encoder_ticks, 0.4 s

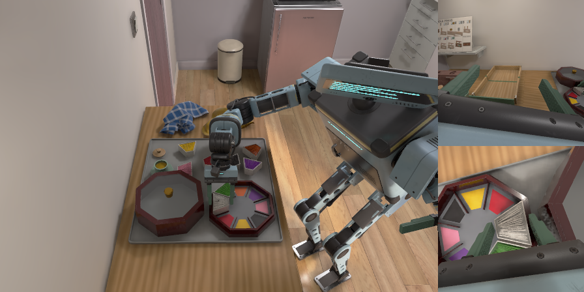R joints 101 25 -60 86 -106 80 -11, 619 -64 56, 21 43 -88, 90 -44 0, 64. L joints 35 63 57 129 -96 68 -7, 430 453 388, 97 -25 -7, -26 -92 -30, 110. Torso joints 323. Base. Camera 954 577 970, -34 -66 -67, -89 45 0
3202,2337,1362,3032,842,2957,1922,64,2448,2764,2694,3520,960,2819,1969,110,323,0,0,2048

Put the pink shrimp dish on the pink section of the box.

3215,2337,1367,3032,852,2970,1924,71,2448,2764,2694,3520,960,2819,1969,110,323,0,0,2048
